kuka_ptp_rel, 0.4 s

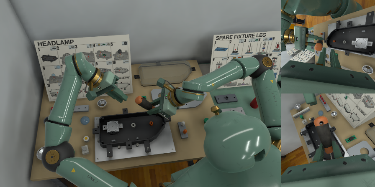R joints 128 19 -89 117 -116 69 -152, 469 86 171, 33 53 -78, 85 -52 1, 26. L joints 116 45 -75 79 -89 131 151, 518 191 232, -38 -59 -71, 37 61 -70, 15. Torso joints 170. Base. Camera 89 314 902, 52 -24 -82, -37 -93 4

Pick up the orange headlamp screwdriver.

R: PTP_REL {A1 -1.37, A2 -2.06, A3 -0.65, A4 -1.80, A5 -1.21, A6 -1.89, A7 -0.45}
R: GRIP(0.0)
L: PTP_REL {A1 -0.32, A2 -0.47, A3 1.19, A4 0.24, A5 1.62, A6 -1.85, A7 3.47}
